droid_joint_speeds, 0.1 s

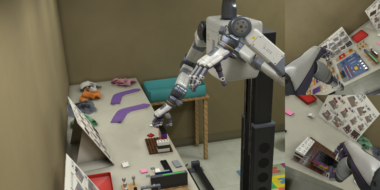R joints 7 49 -62 121 -9 -68 78, 356 -183 92, 0 0 -100, 100 -5 0, 22, tips 17 21 107, 17 72 108, 6 43 74, -10 40 63, -22 39 59. L joints -45 66 90 132 92 -98 18, 311 451 537, 0 0 -100, -100 0 0, 96, tips 15 12 123, 21 -106 124, 4 -106 125, -13 -107 122, -28 -104 102. Torso joints 856. Base. Camera 715 1605 948, -14 -93 -34, -98 17 -7

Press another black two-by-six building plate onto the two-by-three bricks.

[0.00, 0.00, 0.00, 0.00, 0.00, 0.00, 0.00, 0.91, 0.000, 0.024, -0.005, 0.000, -0.025, -0.010, 0.000, 0.000, 0.000, 0.000, 0.000, 0.000, 0.000, 0.000, 0.000, 0.00, 0.00, 0.00, 0.00, 0.00, 0.00, 0.00, 0.00, 0.000, 0.000, 0.000, 0.000, 0.000, 0.000, 0.000, 0.000, 0.000, 0.000, 0.000, 0.000, 0.000, 0.000, 0.000, 0.000, 0.000, 0.000, 0.00]
